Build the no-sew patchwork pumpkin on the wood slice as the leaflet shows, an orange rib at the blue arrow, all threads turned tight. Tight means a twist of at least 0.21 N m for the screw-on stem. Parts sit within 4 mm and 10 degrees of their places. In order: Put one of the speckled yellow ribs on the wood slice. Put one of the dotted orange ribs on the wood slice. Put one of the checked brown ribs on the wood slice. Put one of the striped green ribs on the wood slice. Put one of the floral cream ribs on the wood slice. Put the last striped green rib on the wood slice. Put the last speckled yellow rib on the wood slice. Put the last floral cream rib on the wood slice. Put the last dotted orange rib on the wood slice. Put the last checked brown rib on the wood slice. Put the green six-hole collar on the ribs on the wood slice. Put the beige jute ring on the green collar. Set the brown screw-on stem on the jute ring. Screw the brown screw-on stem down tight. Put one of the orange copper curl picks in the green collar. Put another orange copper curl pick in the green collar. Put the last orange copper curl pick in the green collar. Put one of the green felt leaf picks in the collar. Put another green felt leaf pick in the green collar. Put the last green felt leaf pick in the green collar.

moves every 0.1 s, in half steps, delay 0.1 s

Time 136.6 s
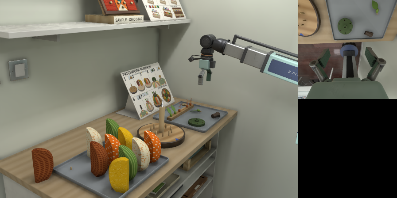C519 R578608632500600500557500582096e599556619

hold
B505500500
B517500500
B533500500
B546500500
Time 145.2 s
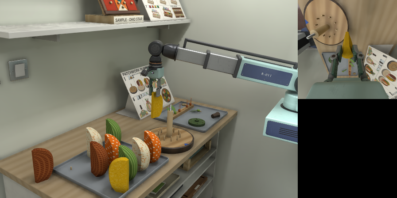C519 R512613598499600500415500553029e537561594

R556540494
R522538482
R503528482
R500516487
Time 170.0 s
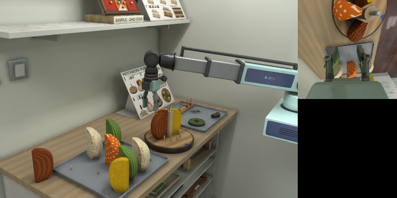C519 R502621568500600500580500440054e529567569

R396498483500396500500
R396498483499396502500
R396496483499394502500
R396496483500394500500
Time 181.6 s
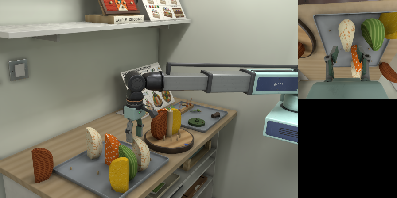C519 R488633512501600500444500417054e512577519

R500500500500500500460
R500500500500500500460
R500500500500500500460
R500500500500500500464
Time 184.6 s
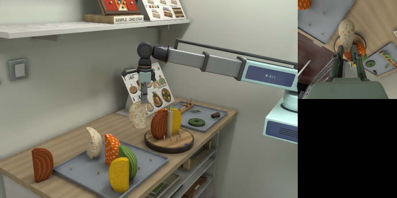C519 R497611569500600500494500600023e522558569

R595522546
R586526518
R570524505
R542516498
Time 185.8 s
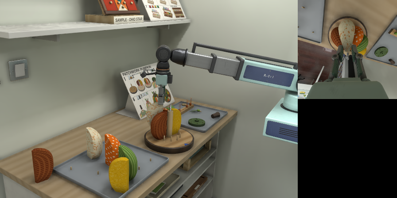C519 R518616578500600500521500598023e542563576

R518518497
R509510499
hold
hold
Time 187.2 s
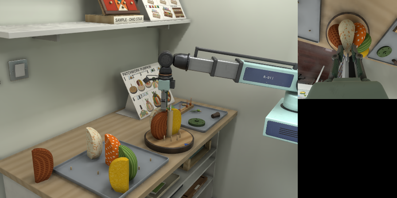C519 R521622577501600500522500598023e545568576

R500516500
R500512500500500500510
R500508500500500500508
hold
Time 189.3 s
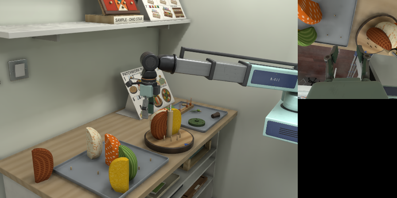C519 R500618536500600500539500592054e524564540

R427506358500522500500
R428506361499520502500
R432506366497518501500
R440510377497516501500
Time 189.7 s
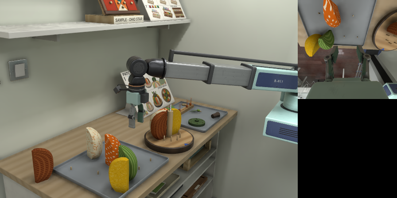C519 R488619514500600501550499587054e512565520

R451524401498512499500
R464538426500508500500
R478548456
R488548477
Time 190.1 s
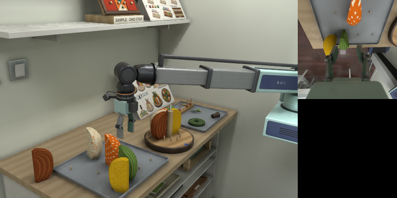C519 R479622496500600500556500583054e503567505

R496536492
hold
hold
hold
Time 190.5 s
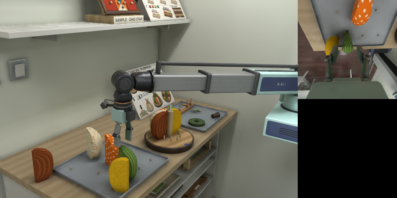C519 R478628494500600500557500582054e501573502

hold
R500516500500502500500
R499532502
R499544502
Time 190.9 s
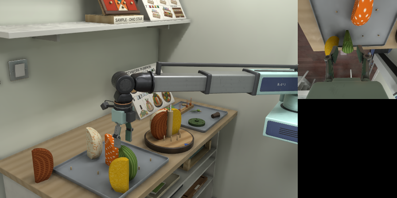C519 R478629494500600500557500582054e501573502

R499544502498502499500
R500530500
R500516500
hold
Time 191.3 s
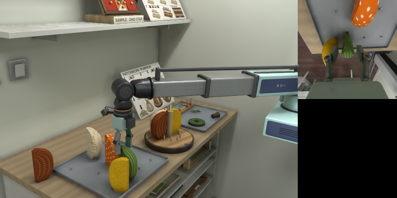C519 R478635494500600500558500582054e501579503

R500502500500500500460
R500502500500500500460
R500500500500500500460
hold
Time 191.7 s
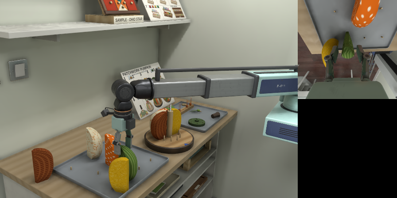C519 R478636494500600499558500582048e501580503

R500500500500500500461
hold
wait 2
R500480500
R501460503
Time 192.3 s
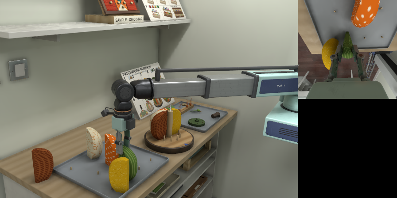C519 R478636494500600499558500582029e501580503

R507440511
R520432525500504500500
R539444550500512500500
R561464575500524500500
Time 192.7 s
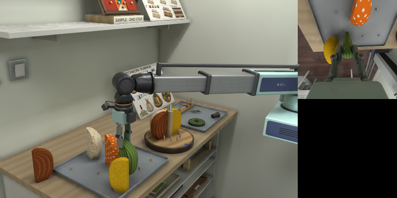C519 R479628495500600499558500581029e502573504

R579478598500538500500
R593486612500550500500
R598488622502558501500
R600488625502560501500
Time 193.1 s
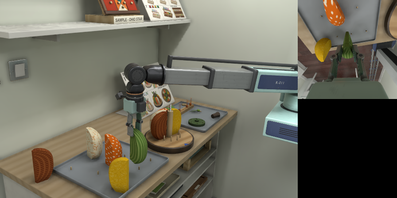C519 R490623509500600499572501570029e514569517

R599488627502562501500
R600488625501562498500
R600488625501562498500
R600488625501558498500
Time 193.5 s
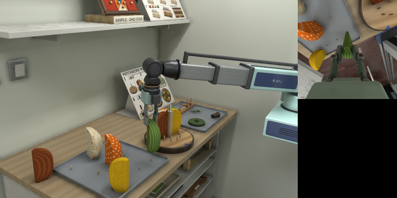C519 R506621529499600500591501542029e530568534

R600490623500548500500
R594490621500534500500
R580496615500520500500
R558504604
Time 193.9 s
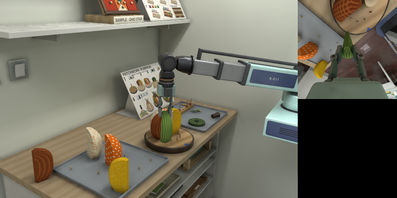C519 R522620549499600499599501515029e547566552

R535512584503504499500
R516514564
R505510539
hold
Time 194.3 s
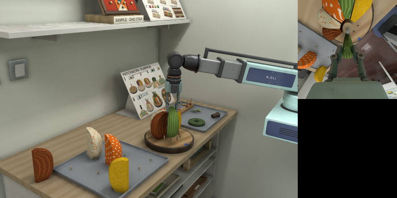C519 R529621563500600500599500511029e554567564

hold
hold
hold
R500504500
R501508498
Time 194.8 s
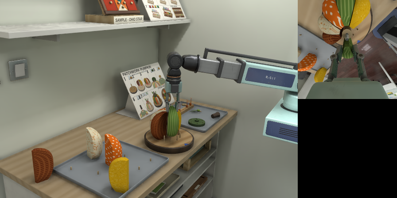C519 R529621566500600500599500511029e554568566

R501512498
R501512498
R500514500500502500500
R500514500
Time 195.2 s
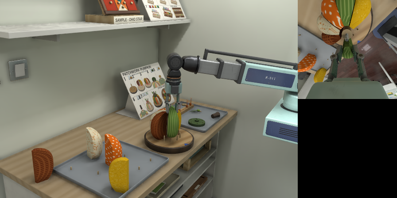C519 R529623565500600500599500511029e554569566

R500514500
R500514500
R500514500
R500516500
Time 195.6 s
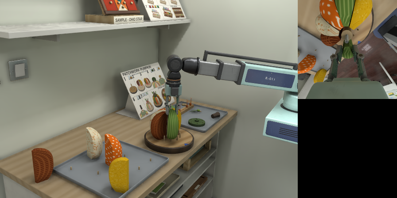C519 R529625565500600500600500510029e554571566

R500516500
R500514500
R500514500
R500514500
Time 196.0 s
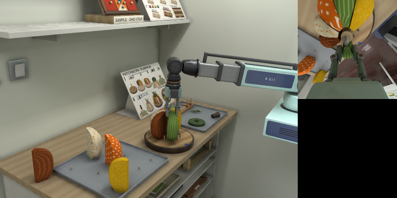C519 R529628565500600500600500510029e554573566

R500512500500500500510
R500508500500500500509
hold
hold
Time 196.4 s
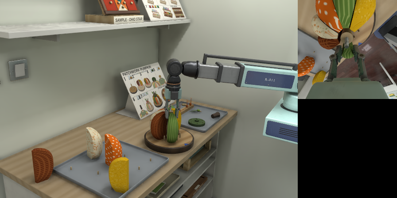C519 R529629565500600500600500510039e554575566

hold
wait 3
R500480500
R499460496500498500500
R491448481500492500500
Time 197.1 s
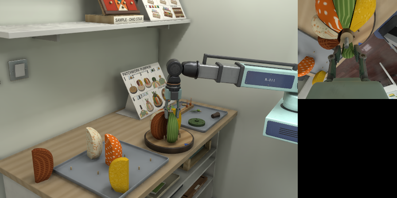C519 R529629565500600500600500510039e554575566

R481452461500482500515
R469466438500458500500
R460482421500432500500
R458492414498412499500
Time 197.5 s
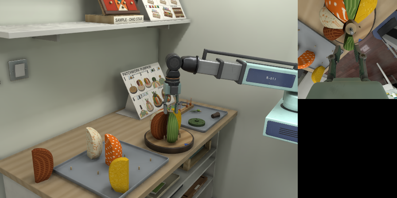C519 R527622561500600500598500519041e552568562

R458496414498400499500
R459498416498394499500
R460498419500392500500
R460500419500390500500
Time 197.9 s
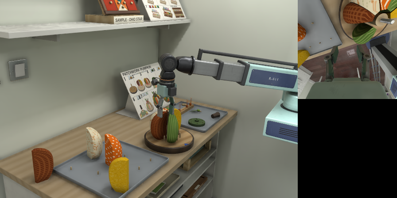C519 R520621547500600500576500565053e545567550

R460500419500390500500
R460500419500390500500
R460498419500390500500
R460498419500390500500
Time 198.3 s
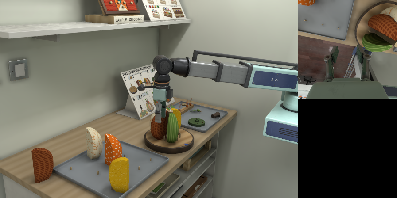C519 R514620534500600500526500597053e538567539

R460498419498390499500
R460500419498390499500
R460500419498390499500
R460500421500390500500
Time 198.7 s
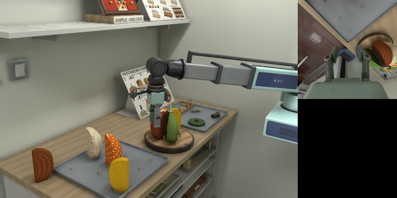C519 R507620521500600500466500594053e531566527

R460498419500390500500
R462498421500390500500
R462498419500390500500
R460500419500390500500
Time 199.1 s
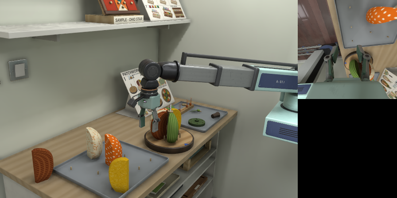C519 R501620508500600501418500558053e524566516

R460500419498390499500
R460498419498390499500
R460498419498390499500
R460498419500390500500
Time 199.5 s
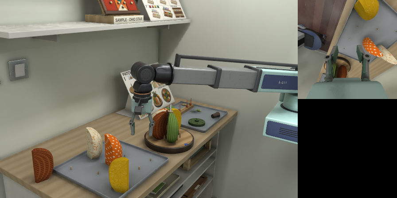C519 R494620496500600501400500501053e517566504

R460498419500390500500
R459498416500396500500
R459502416497404501500
R463518424497422501500
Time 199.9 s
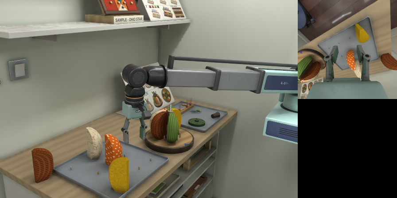C519 R488620482500600501417501444053e511565492

R469534436500442500500
R480546456500464500500
R488548477
R495536490
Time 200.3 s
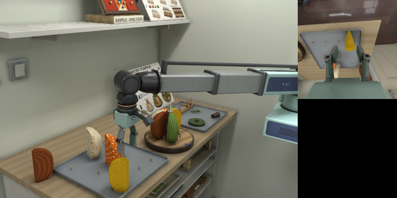C519 R483624472500600501443500418053e505569482

hold
hold
hold
hold
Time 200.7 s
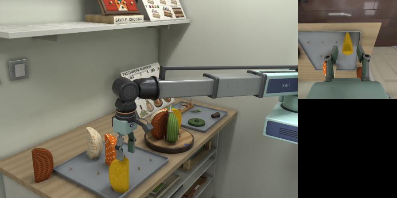C519 R482628470500600500446500416054e504573481

R502512501500502500500
R502520501
R502526501500502500500
R500526500
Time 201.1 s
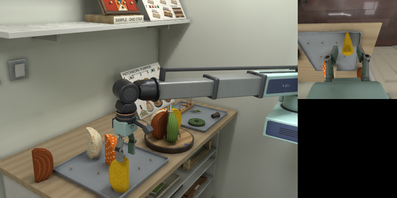C519 R482630470500600500445500416053e505574481

R500518500
hold
hold
R500500500500500500460
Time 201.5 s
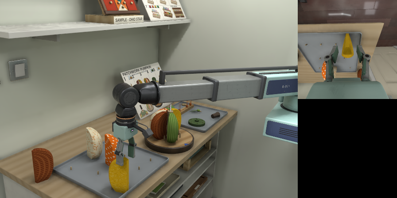C519 R482633470500600500445500417054e505577481

R500500500500500500460
R500500500500500500460
hold
R500500500500500500460
hold
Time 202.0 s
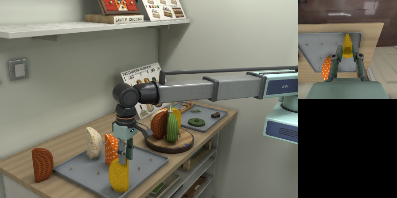C519 R482633470500600500445500417024e505577481

hold
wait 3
R500478500
R501456503
R507436517500504500500
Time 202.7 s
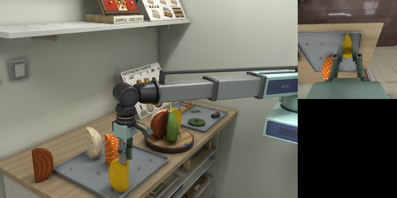C519 R482631470500600500445500417023e505577481

R514434536500512500500
R522450557500538500500
R530468572500566500500
R533486577500590500500
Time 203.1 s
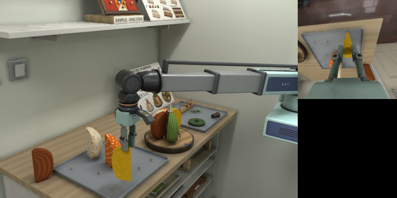C519 R484622476500600500436500423023e507568485

R530492572500604500500
R528494565500610500500
R525496562500614500500
R525496562500614500500
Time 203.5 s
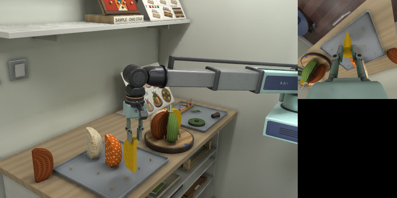C519 R489620488500600500405500469023e512566496

R525496560500614500500
R525496560500614500500
R525496560501614498500
R525496560501614498500
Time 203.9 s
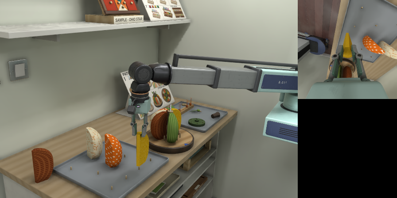C519 R493620497500600500405500531023e516566505

R525496560501614498500
R525496562502614501500
R525496560502614501500
R525496560502614501500
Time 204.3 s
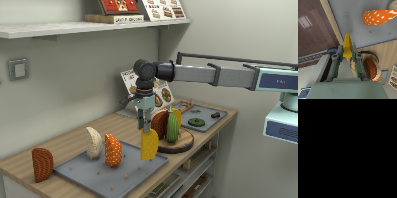C519 R497619507500600500442500581023e520565514

R525496560500614500500
R525496562500614500500
R525496560500614500500
R525496560500616500500
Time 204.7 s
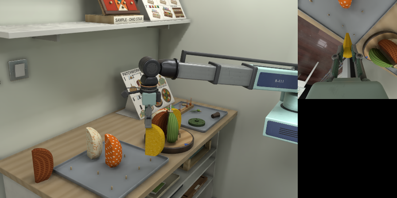C519 R502618517500600500501500600023e525565522

R525496560500616500500
R525496560500614500500
R525496562500614500500
R525496560500614500500
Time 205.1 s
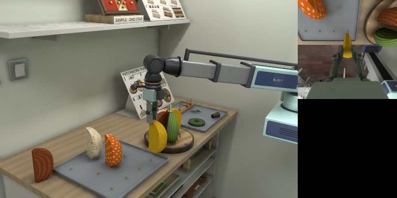C519 R506618526500600500560500580023e529565531

R525496560500614500500
R525496560501614498500
R525496560501614498500
R527496563501614498500
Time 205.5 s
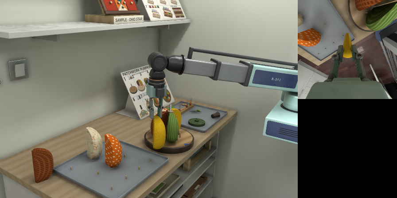C519 R510617536500600500595500530023e533564540

R529496568502614501500
R537494585502606501500
R543494603502592501500
R549498613500562500500
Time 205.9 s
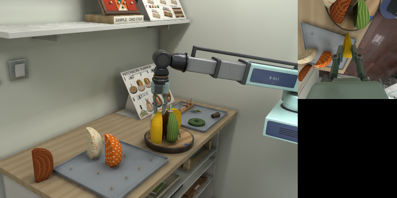C519 R515616548500600500595500470023e538564549

R550504610500534500500
R543510591
R534514567
R521512542
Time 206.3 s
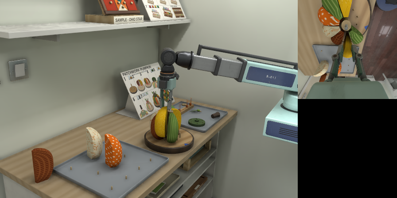C519 R522617564500600499587500451023e546564564

hold
hold
hold
hold
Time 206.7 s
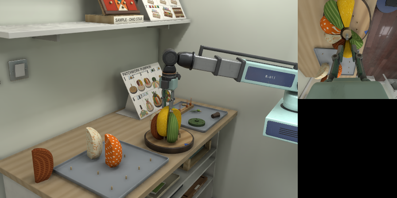C519 R524618568500600500587500451023e549565568

hold
R501504503
R503506505
R503510505500498500500
R503512505
R501512503
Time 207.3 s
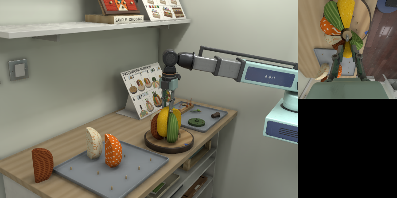C519 R524619569500600500587500451023e549566568

R502514501
R500514500
R500514500
R500514500
